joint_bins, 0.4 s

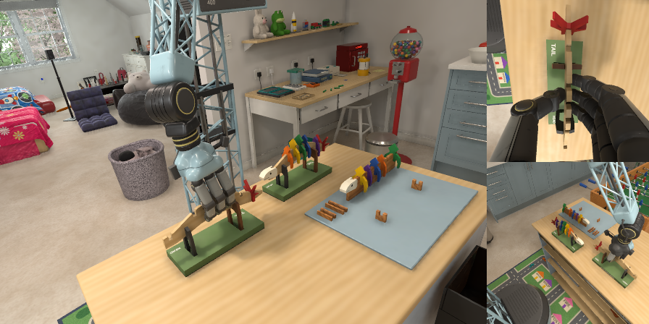R joints 37 81 -9 72 36 34 -67, 644 -464 114, 10 16 -98, 99 -6 9, 1, tips 0 -14 175, 30 10 177, 0 10 178, -30 11 177. Torso joints 926. Camera 1201 -792 542, -71 55 -44, 65 75 -10

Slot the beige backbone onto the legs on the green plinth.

128 128 128 129 128 128 128 87 128 79 146 128 186 139 128 168 140 128 190 137 128
